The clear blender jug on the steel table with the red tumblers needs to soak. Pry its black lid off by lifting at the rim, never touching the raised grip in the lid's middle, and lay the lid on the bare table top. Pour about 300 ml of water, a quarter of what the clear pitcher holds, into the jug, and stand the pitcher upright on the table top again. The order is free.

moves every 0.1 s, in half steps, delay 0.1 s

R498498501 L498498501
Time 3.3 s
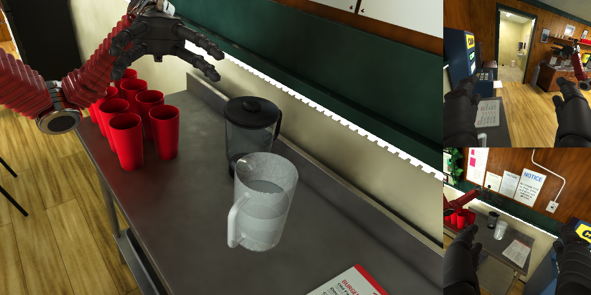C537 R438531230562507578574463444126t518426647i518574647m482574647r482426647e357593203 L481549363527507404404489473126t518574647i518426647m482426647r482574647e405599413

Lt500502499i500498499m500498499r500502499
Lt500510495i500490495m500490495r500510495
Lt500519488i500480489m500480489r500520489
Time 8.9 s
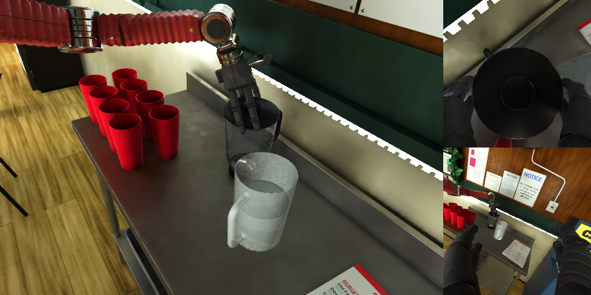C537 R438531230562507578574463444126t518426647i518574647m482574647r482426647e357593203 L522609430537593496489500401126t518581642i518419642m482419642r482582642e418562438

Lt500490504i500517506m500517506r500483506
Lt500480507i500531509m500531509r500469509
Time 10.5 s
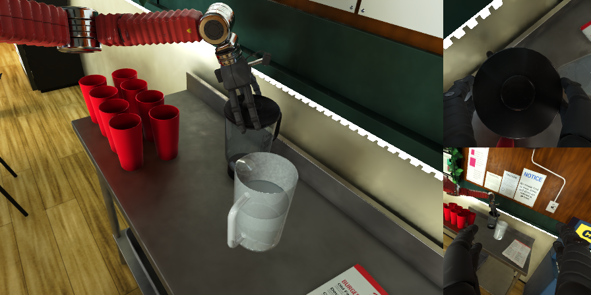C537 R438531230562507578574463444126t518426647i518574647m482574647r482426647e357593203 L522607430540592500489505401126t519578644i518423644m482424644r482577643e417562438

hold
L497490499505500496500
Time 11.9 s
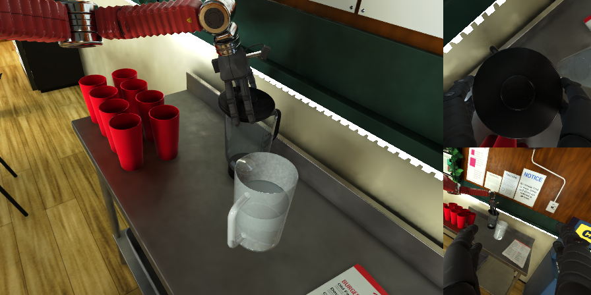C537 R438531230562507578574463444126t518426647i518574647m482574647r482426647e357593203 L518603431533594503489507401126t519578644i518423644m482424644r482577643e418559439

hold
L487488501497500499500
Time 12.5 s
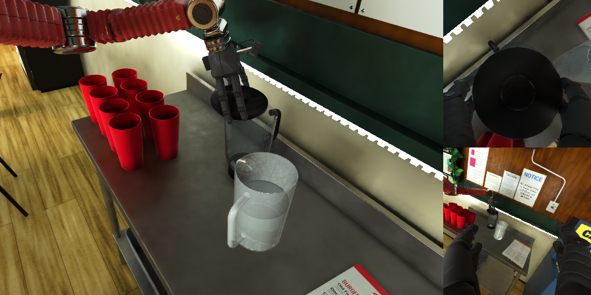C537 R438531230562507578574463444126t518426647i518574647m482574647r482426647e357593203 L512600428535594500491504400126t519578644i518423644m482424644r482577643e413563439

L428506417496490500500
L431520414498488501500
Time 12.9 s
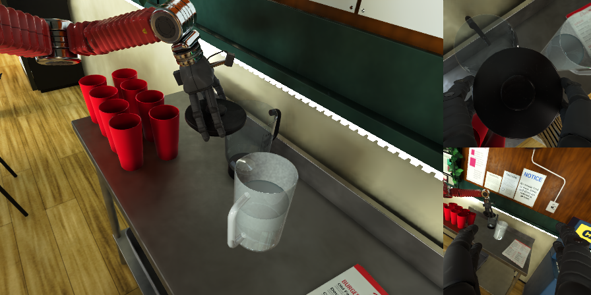C537 R438531230562507578574463444126t518426647i518574647m482574647r482426647e357593203 L497603411536593501499502400126t519578644i518423644m482424644r482577643e403570439

L458580446496494502500
L474598463498494501500
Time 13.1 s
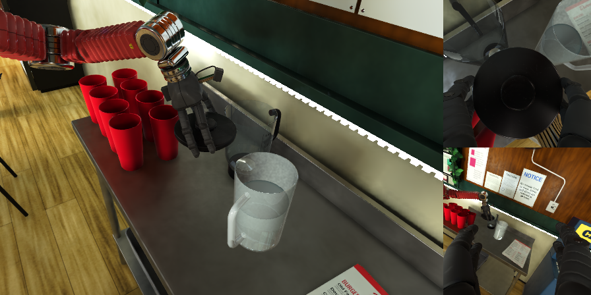C537 R438531230562507578574463444126t518426647i518574647m482574647r482426647e357593203 L492610404536593502502501400126t519578644i518423644m482424644r482577643e399573437

L487608479498496501500
L495612489498498501500e482536477
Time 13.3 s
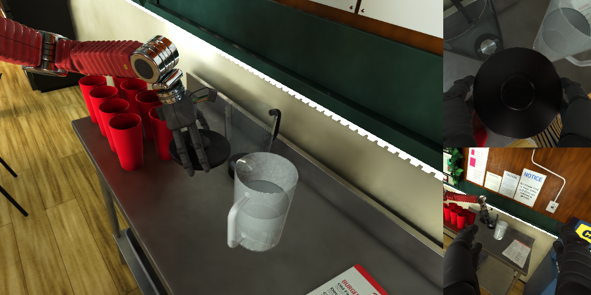C537 R438531230562507578574463444126t518426647i518574647m482574647r482426647e357593203 L490621401535593502504501400126t519578644i518423644m482424644r482577643e396576436

L497612493e485538474
L498604494500498500500
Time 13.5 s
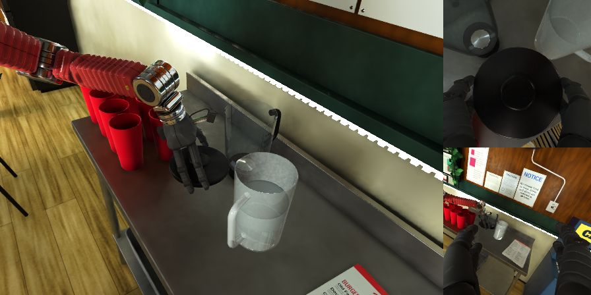C537 R438531230562507578574463444126t518426647i518574647m482574647r482426647e357593203 L489633400535594502505500400126t519578644i518423644m482424644r482577643e394580434

L497600497t499481506i501532508m501528507r501470508
L497578499
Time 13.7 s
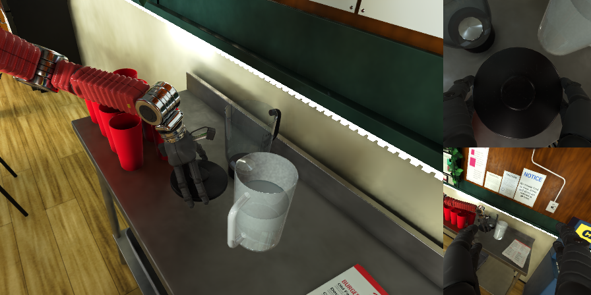C537 R438531230562507578574463444126t518426647i518574647m482574647r482426647e357593203 L489644400535594502506500400126t519578644i518423644m482424644r482577643e393583431

L498554501
L500534500
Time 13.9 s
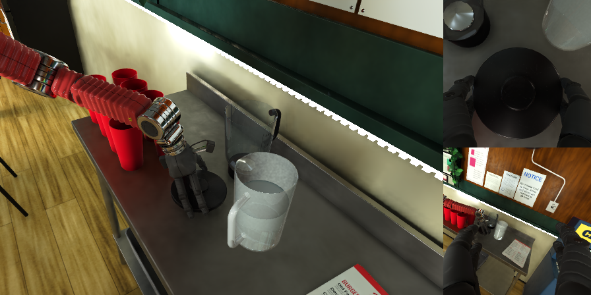C537 R438531230562507578574463444126t518426647i518574647m482574647r482426647e357593203 L489652400535594502506501400126t518578644i518423644m482424644r482577644e393586429

L500518500t499485505i501524507m501521506r501477507
L500506500t500495502i500508503m500507503r500492503
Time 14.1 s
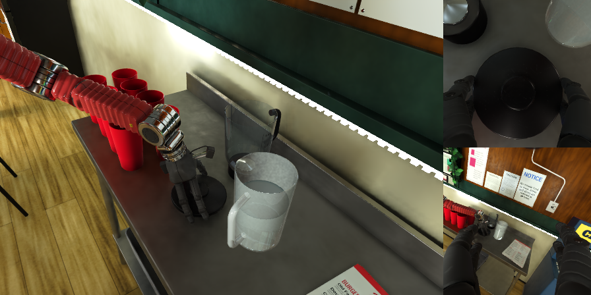C537 R438531230562507578574463444126t518426647i518574647m482574647r482426647e357593203 L489656399535594502506500400126t518578644i518423644m482424644r482577644e393587428

Lt500500499i500499500m500500501r500500501
L498498501t500501499m500499500r500501500
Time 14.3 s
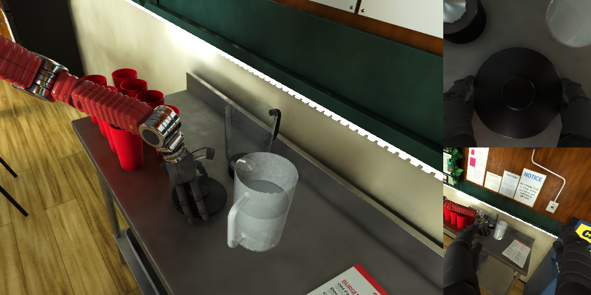C537 R438531230562507578574463444126t518426647i518574647m482574647r482426647e357593203 L489656399535594502506500400126t518579643i518422644m482423644r482578643e393587428

hold
Lt500501500i500500501m500501501r500499501
Lt500502498i500498499m500499500r500501500
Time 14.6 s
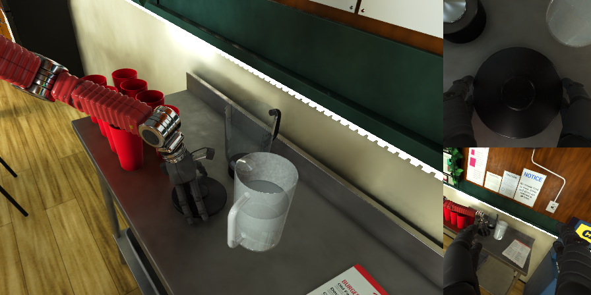C537 R438531230562507578574463444126t518426647i518574647m482574647r482426647e357593203 L489656400535594502506500400126t518580642i518420643m482421643r482580643e393587428

Lt500506497i500494497m500494498r500505498
Lt500507495i500493495m500491494r500508495
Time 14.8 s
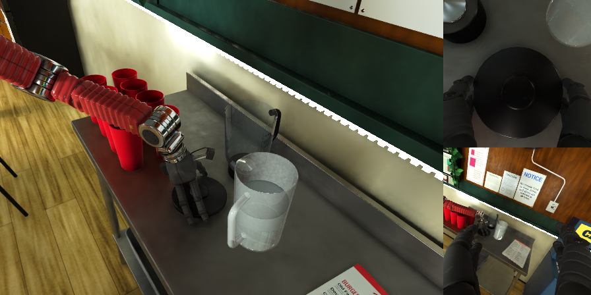C537 R438531230562507578574463444126t518426647i518574647m482574647r482426647e357593203 L489656400535594502506500400126t518581642i518420643m482420643r482581643e393587428

Lt500506496m500493495r500506496
Lt500502499i500498498m500497497r500502498
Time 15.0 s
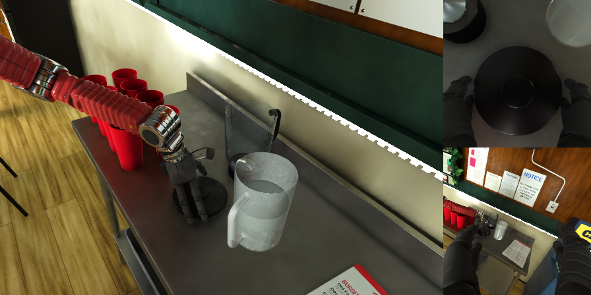C537 R438531230562507578574463444126t518426647i518574647m482574647r482426647e357593203 L489656400535594502506500400126t518586639i518416641m482416642r482584641e393587428

Lt500499501
Lt500498502
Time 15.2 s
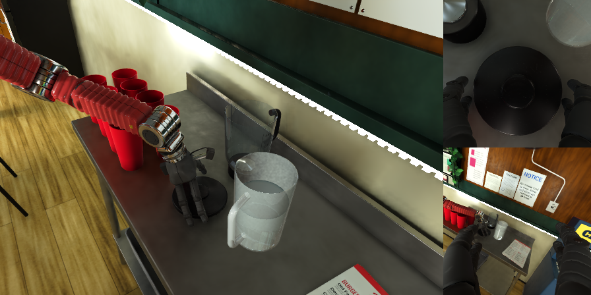C537 R438531230562507578574463444126t518426647i518574647m482574647r482426647e357593203 L489656400535594502506500400126t518588638i518413639m482413639r482587639e393587428

hold
hold
L498484501
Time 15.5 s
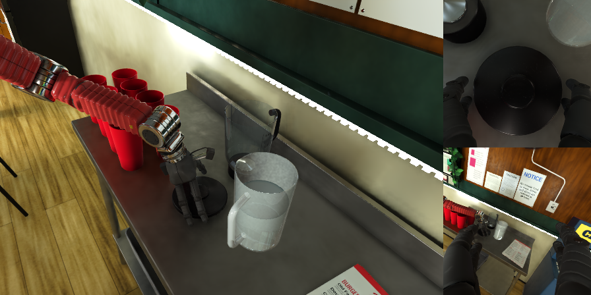C537 R438531230562507578574463444126t518426647i518574647m482574647r482426647e357593203 L489656400535594502506500400126t518586639i518414639m482413639r482586639e393587428

L496468502t500502499i500498499m500499499r500502499
L496440500498502496500t500503498i500497498m500498498r500502498e490486513
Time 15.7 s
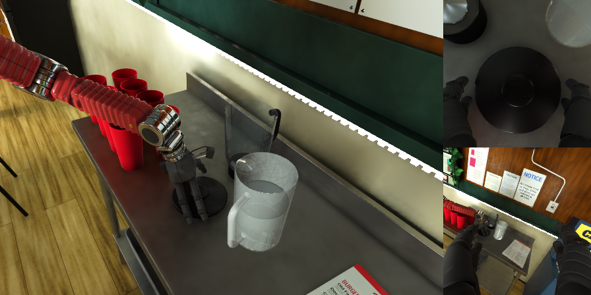C537 R438531230562507578574463444126t518426647i518574647m482574647r482426647e357593203 L489654400535594502506500400126t518586639i518414639m482413639r482586639e393587428

L495418498498504494500t500501499i500498499m500499499r500501499e483482516
L494412496496510486500t500503497i500497497m500496497r500503497
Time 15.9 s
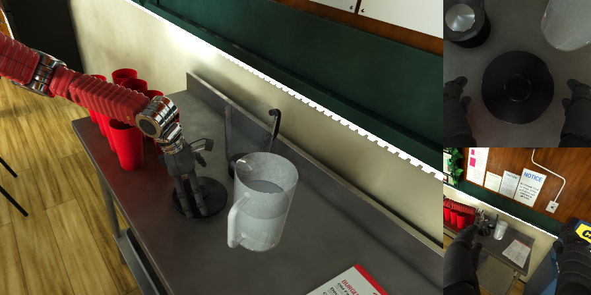C537 R438531230562507578574463444126t518426647i518574647m482574647r482426647e357593203 L488646399537593501504499400126t518588638i518412638m482412637r482588638e391585430

L498416494493518479500t500501499i500499499m500499499r500501499
L499432492491522473500t500504497i500497497m500496497r500504497
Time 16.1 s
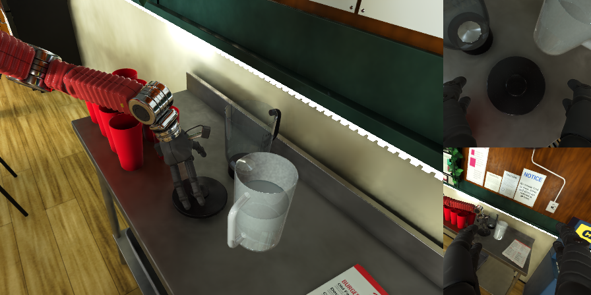C537 R438531230562507578574463444126t518426647i518574647m482574647r482426647e357593203 L488637399543590497498497400126t518590636i518411637m482411636r482589637e387582432

L501444491490524472500t500502499i500498499m500498499r500502499
L501456493492522471500t500503498i500496498m500496498r500504498
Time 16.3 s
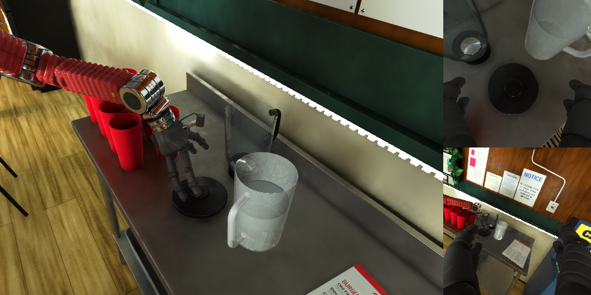C537 R438531230562507578574463444126t518426647i518574647m482574647r482426647e357593203 L489631397551585490489494401126t518591635i518409635m482409635r482591636e382580433

L501462493491522469500t500501499i500498499m500498499r500502499
L503464492489524470500t500502497i500497498m500497498r500503498
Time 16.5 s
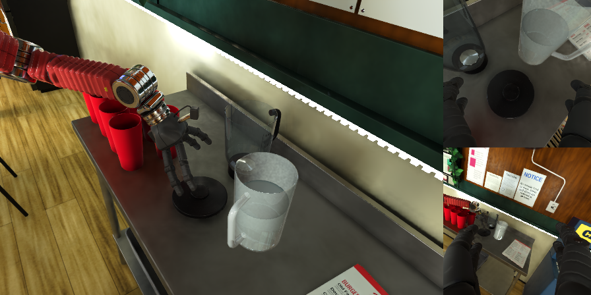C537 R438531230562507578574463444126t518426647i518574647m482574647r482426647e357593203 L489627396559579483481493402126t518592635i518407635m482407634r482593635e377579433

L503466492490524472500t500501499i500499499m500499499r500501499e460498493
L510466492492522471500t500503497i500497498m500497498r500503498e467512483
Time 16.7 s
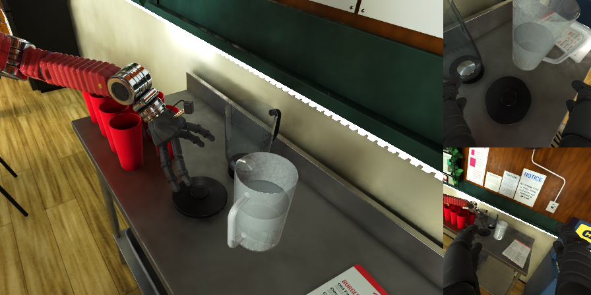C537 R438531230562507578574463444126t518426647i518574647m482574647r482426647e357593203 L490624395564573476473492404126t518593633i518407634m482406634r482593634e374578434

L514470488491522469500e477518481
L520472485491524469500t500502498i500497498m500497498r500503498e494504496
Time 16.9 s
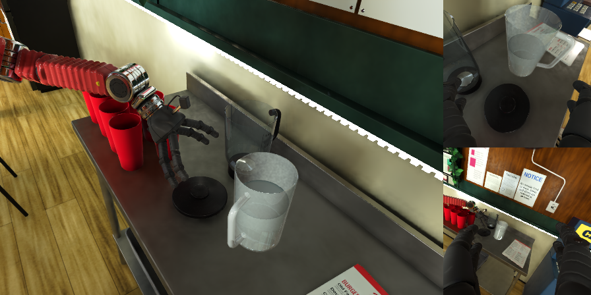C537 R438531230562507578574463444126t518426647i518574647m482574647r482426647e357593203 L491620393570563467463493407126t518595632i518405633m482406633r482595633e370579431

L528478484490524472500i500498499e511496506
L541484483490524472500t500501499i500498499m500497498r500502499
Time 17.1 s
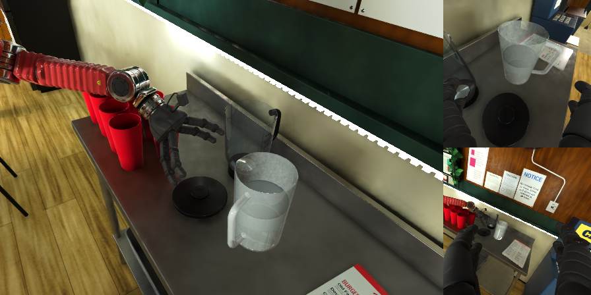C537 R438531230562507578574463444126t518426647i518574647m482574647r482426647e357593203 L493617392572557461456494410126t518596631i518404633m482405633r482596633e370579431

L554490479492522471500t500501499
L565500475494520474500
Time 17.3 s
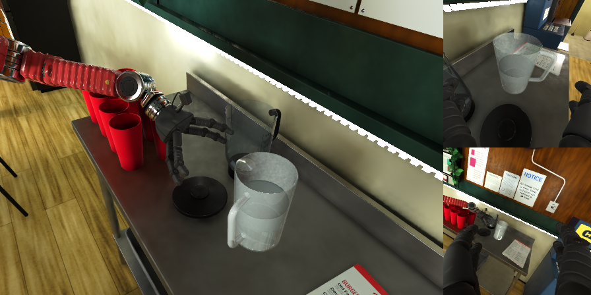C537 R438531230562507578574463444126t518426647i518574647m482574647r482426647e357593203 L498616390574548453448495414126t518596631i518403632m482404633r482597632e373579432

L571508472493518477500m500498499
L558508478496512484500
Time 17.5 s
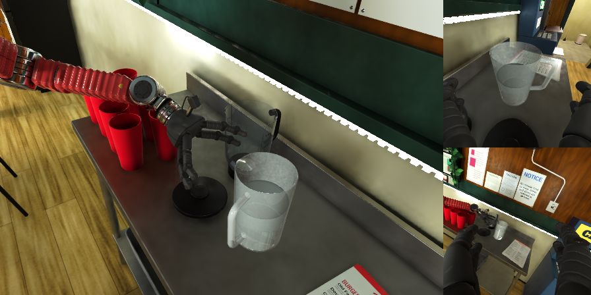C537 R438531230562507578574463444126t518426647i518574647m482574647r482426647e357593203 L505616387574540446442498418126t518596630i518402632m482404632r482598632e379583431

L537506485498506490500
L515502494
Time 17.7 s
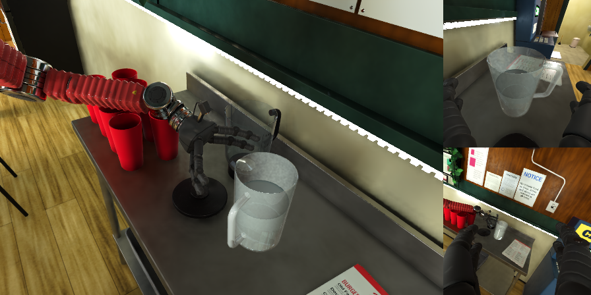C537 R438531230562507578574463444126t518426647i518574647m482574647r482426647e357593203 L512617385574534443439500421126t518597630i518402632m482402631r482598632e386589426

L504500498
hold
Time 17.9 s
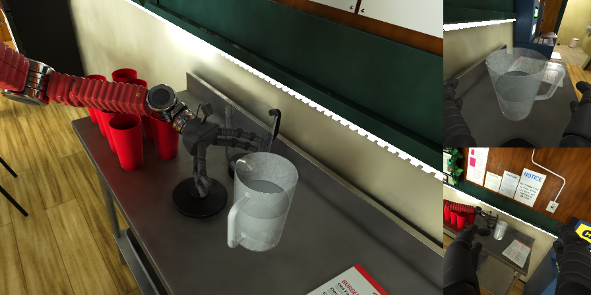C537 R438531230562507578574463444126t518426647i518574647m482574647r482426647e357593203 L512617384574534443439500421126t518597630i518402632m482402631r482598632e387590425

hold
L506506493t500500501i500502501m500502501r500498501
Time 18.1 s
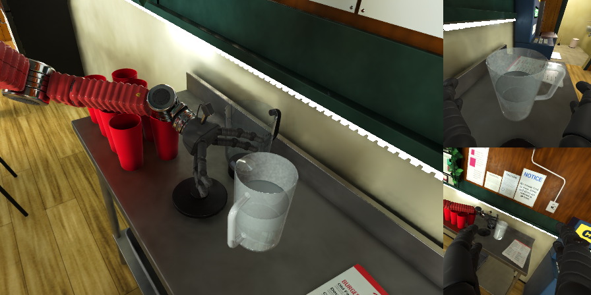C537 R438531230562507578574463444126t518426647i518574647m482574647r482426647e357593203 L512618384574534443439500421126t518597630i518402632m482402631r482598632e387590426

L518516486t500496504i500506503m500505503r500494503
L533530475m500505503
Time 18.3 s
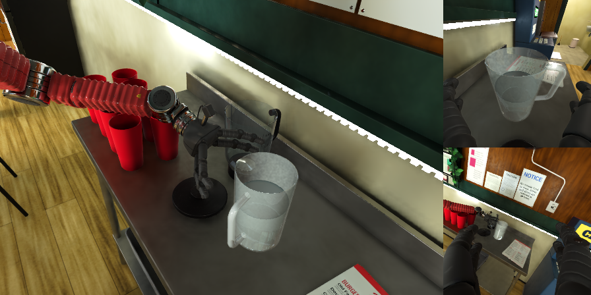C537 R438531230562507578574463444126t518426647i518574647m482574647r482426647e357593203 L513619383574534443439500421126t518597631i518404632m482403632r482596632e387590425

L544540466t500494505i500506504m500506504r500494504
L544540464t500495504i500505504m500508505r500495504
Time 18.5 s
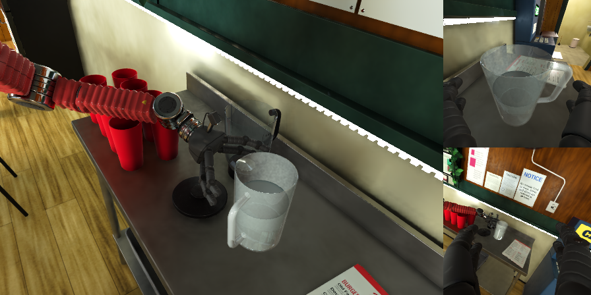C537 R438531230562507578574463444126t518426647i518574647m482574647r482426647e357593203 L519624380574534443439500421126t518593634i518408635m482407635r482592635e394593422

R500498500 L537534469t500494505i500506505m500510507r500494505
L527526478t500492506i500508506m500506505r500492506
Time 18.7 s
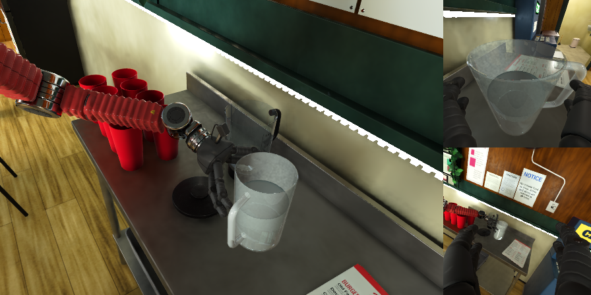C537 R438531230562507578574463444126t518426647i518574647m482574647r482426647e357593203 L522627377574534443439500421126t518590636i518411637m482411637r482589637e396595420

L520518485t500495504i500506504m500505504r500494504
L511510491t500494504i500507504m500506504r500493504
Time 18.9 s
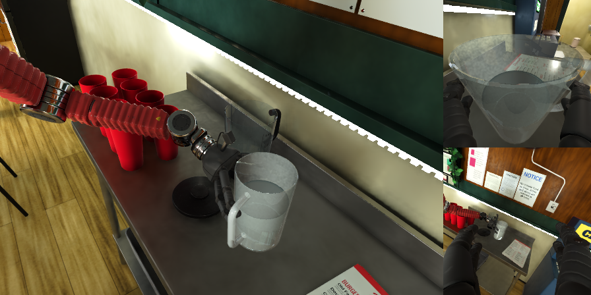C537 R438531230562507578574463444126t518426647i518574647m482574647r482426647e357593203 L525629375575534443439500421126t518585640i518415640m482415640r482585640e399596418

Lt500495503m500505503
Lt500493503i500511505m500513505r500489505
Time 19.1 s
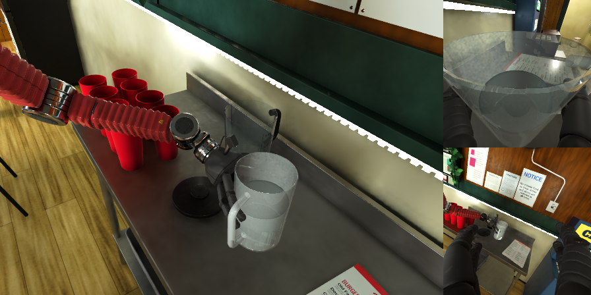C537 R438531230562507578574463444126t518426647i518574647m482574647r482426647e357593203 L526631374575534443439500421126t518582643i518419642m482419643r482581642e401597417

Lt500500499i500501501m500503502r500499501
Lt500498501i500502502m500504503r500498502
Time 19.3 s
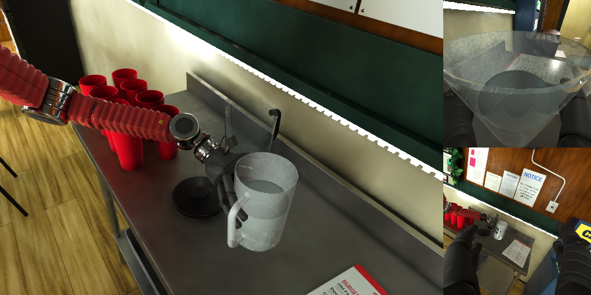C537 R438531230562507578574463444126t518426647i518574647m482574647r482426647e357593203 L526630374575534443439500421126t518578644i518423644m482424645r482577644e401597417

Lt500496503i500497499m500504501r500497502
Lt500492504m500509501r500492502
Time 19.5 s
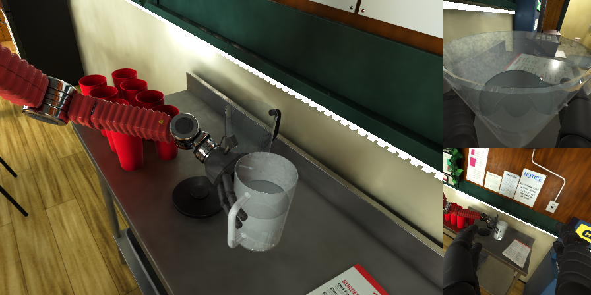C537 R438531230562507578574463444126t518426647i518574647m482574647r482426647e357593203 L526630374575534443439500421126t518578644i518421644m482425646r482577645e401597417

Lt500490502i500499499m500511500r500489501
Lt500489501m500511500r500489501
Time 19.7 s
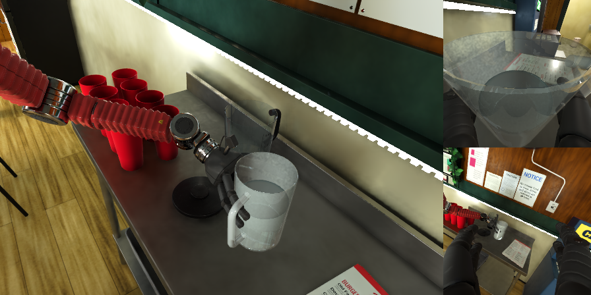C537 R438531230562507578574463444126t518426647i518574647m482574647r482426647e357593203 L526630374575534443439500421126t518572647i518420643m482431646r482570647e401597417

Lt500493500m500499500r500489500
Lt500498500i500502500m500502501r500499500
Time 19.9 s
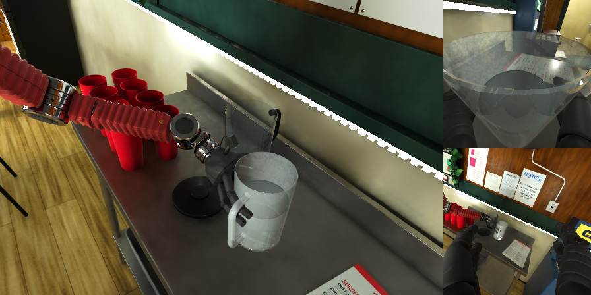C537 R438531230562507578574463444126t518426647i518574647m482574647r482426647e357593203 L526631374575534443439500421126t518567647i518420643m482432646r482567646e401597417

Lt500491503i500521507m500526504r500480503
Lt500477505i500542509m500549501r500460502
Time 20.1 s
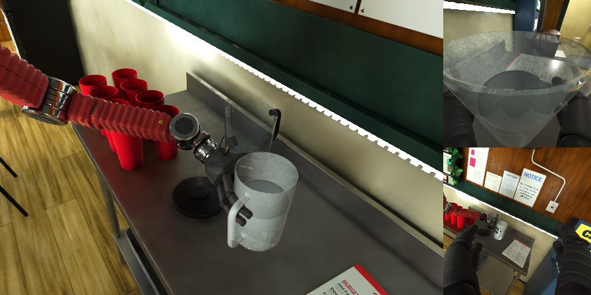C537 R438531230562507578574463444126t518426647i518574647m482574647r482426647e357593203 L526630374575534443439500421126t518566647i518421643m482430646r482566646e401597417

L499496503t500466504i500552506m500561496r500444497
L499490498t500465503i500544505
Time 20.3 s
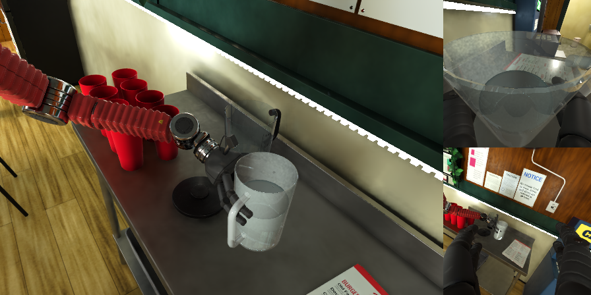C537 R438531230562507578574463444126t518426647i518574647m482574647r482426647e357593203 L526630374575534443439500421120t518566648i518430646m482433646r482565647e401597417

L499482498t500464503i500542505
L500468500r500444496
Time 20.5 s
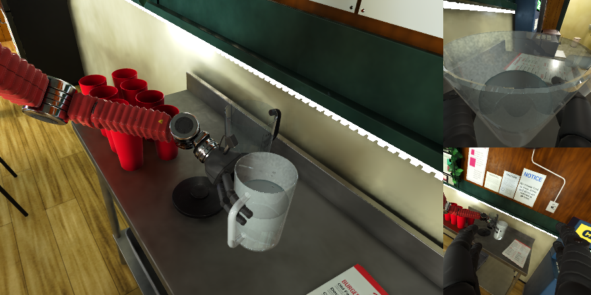C537 R438531230562507578574463444126t518426647i518574647m482574647r482426647e357593203 L526630374574535443439500421120t518566648i518430646m482433646r482564647e401597417

L501454502t500465502
L501448502499500498500
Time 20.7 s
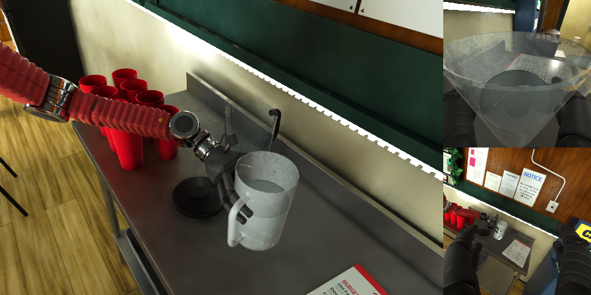C537 R439531230562507578574463444126t518426647i518574647m482574647r482426647e357593203 L526628374574535443439500421120t518566648i518430646m482433646r482564647e401596418

L496452502
L496464502
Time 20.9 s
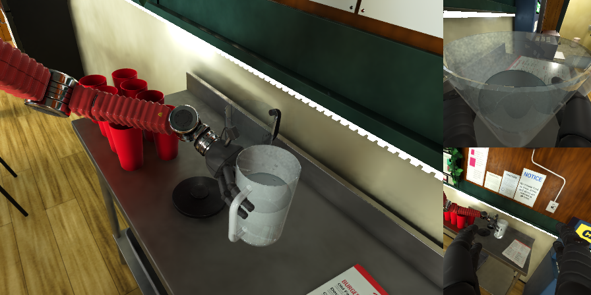C537 R439531230562507578574463444126t518426647i518574647m482574647r482426647e357593203 L526624374574535443439500421120t518566648i518430646m482433646r482564647e401594420

hold
Li500541504m500558496
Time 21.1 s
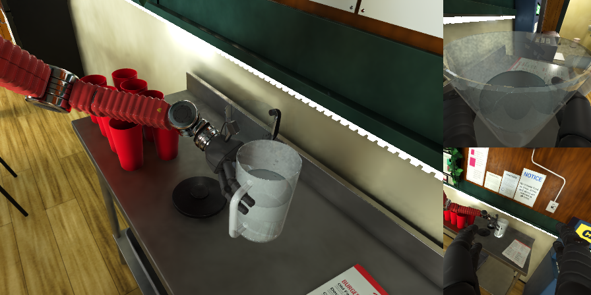C537 R439531230562507578574463444126t518426647i518574647m482574647r482426647e357593203 L526622374574535443439500421120t518566648i518430646m482433646r482564647e401592422

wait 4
L496488502i500540505m500559496
hold
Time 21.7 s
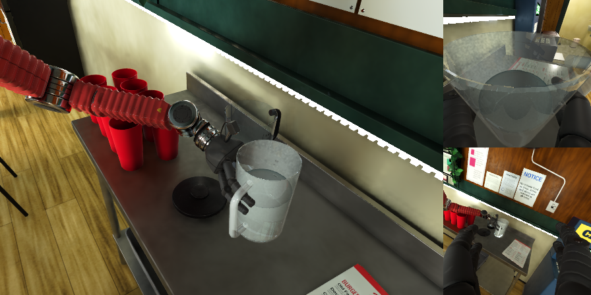C537 R439531230562507578574463444126t518426647i518574647m482574647r482426647e357593203 L526622374574534443439500421120t518566648i518430646m482433646r482564647e401592422

hold
hold
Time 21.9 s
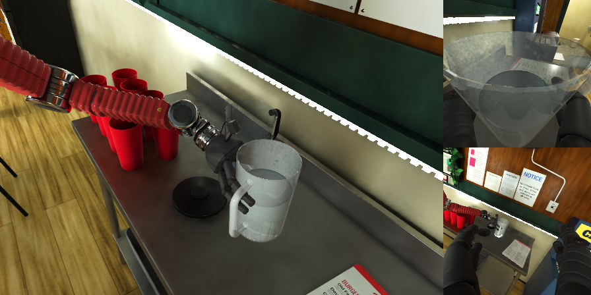C537 R439531230562507578574463444126t518426647i518574647m482574647r482426647e357593203 L526621374574534443439500421120t518566648i518430646m482433646r482564647e401592422

L491486504498498501500
L483482507498496501500i500539505r500444496
